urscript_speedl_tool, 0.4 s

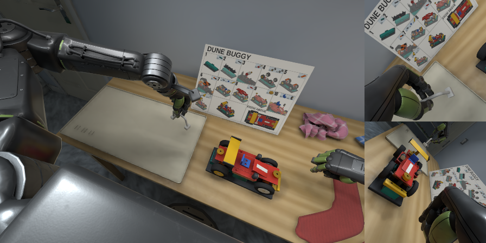R 436 516 169, -10 95 29, -81 -25 53, 0, tips 21 44 80, 17 48 124, 6 43 75, -10 40 66, -22 39 60. L -9 447 352, -11 98 -16, -59 -19 -79, 3, tips 14 -37 124, 24 -53 125, 6 -56 125, -10 -43 56, -22 -42 51. Base. Head 22 55. Camera 624, 0 82 58, 100 0 0

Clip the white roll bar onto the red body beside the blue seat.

speedl(in_tool([0.000, 0.000, 0.000, 0.00, 0.00, 0.00]), a=5) # right
rq_move(255) # right
set_thumb([0.000, 0.000, 0.000]) # right
set_index([0.000, 0.000, 0.000]) # right
set_middle([0.000, 0.000, 0.000]) # right
set_ring([0.000, 0.000, 0.000]) # right
set_little([0.000, 0.000, 0.000]) # right
speedl(in_tool([0.135, -0.006, -0.026, 0.01, -0.13, 0.69]), a=5) # left
rq_move(255) # left
set_thumb([0.000, 0.000, 0.000]) # left
set_index([0.000, 0.000, 0.000]) # left
set_middle([0.000, 0.000, 0.000]) # left
set_ring([0.000, 0.000, 0.000]) # left
set_little([0.000, 0.000, 0.000]) # left
set_base([0.000, 0.000, 0.000])
set_head([0.00, 0.00])
